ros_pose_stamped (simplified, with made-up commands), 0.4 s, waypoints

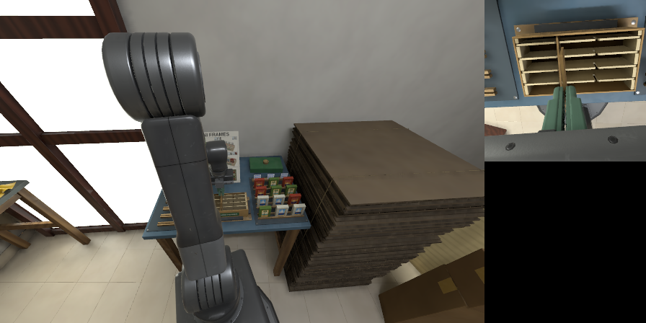R 383 -102 969, 0 1 -100, -25 -97 -1, 2. Base. Camera -89 -30 1530, 73 -27 -63, -34 -94 0
pose: {position: {x: 0.3831, y: -0.1021, z: 0.9689}, orientation: {x: -0.992, y: 0.127, z: 0.000, w: 0.008}}
gripper: {position: 0.0020}
base: {forward: 0.0000, left: 0.0000, turn_left: 0.000}

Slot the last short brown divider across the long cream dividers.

pose: {position: {x: 0.3802, y: -0.1519, z: 0.9593}, orientation: {x: -0.991, y: 0.137, z: -0.002, w: 0.002}}
gripper: {position: 0.0000}
